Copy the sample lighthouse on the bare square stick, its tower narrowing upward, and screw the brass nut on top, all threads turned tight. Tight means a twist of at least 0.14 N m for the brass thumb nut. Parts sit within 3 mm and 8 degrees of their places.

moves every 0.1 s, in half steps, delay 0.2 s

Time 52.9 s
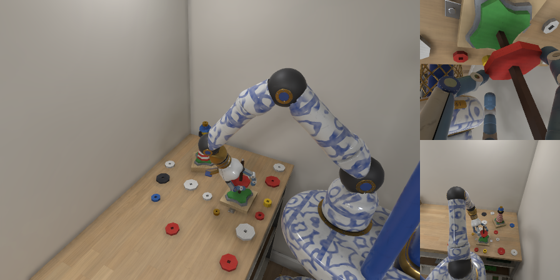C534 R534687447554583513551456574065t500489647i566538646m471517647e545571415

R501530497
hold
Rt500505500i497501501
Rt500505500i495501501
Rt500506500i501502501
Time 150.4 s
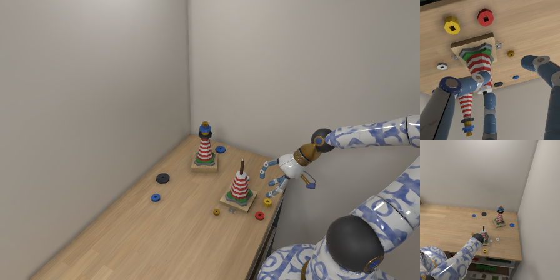C534 R555668437448584515419456461048t500492646i547527647m471517647e640579377

R500548500e499544503
R500550500e500544504
R500544500e499540503
R500538500e500538500
R500536500e499538498
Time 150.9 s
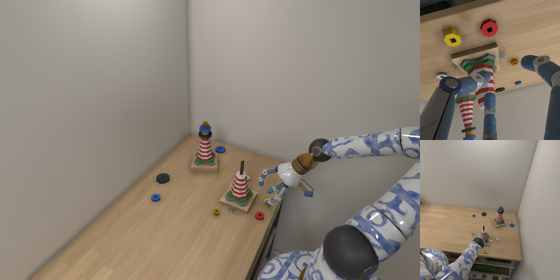C534 R555680437448584515419456461048t500492646i547527647m471517647e639590378

R500528500e501538493
Re501522493
R500502500
hold
hold
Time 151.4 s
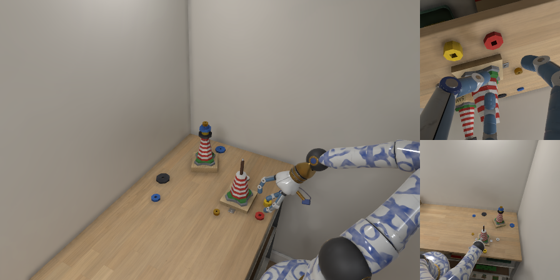C534 R555687437448584515419456461048t500492646i547527647m471517647e639597377

hold
R498520501
R497540504
R497546504
R499540503500502500500
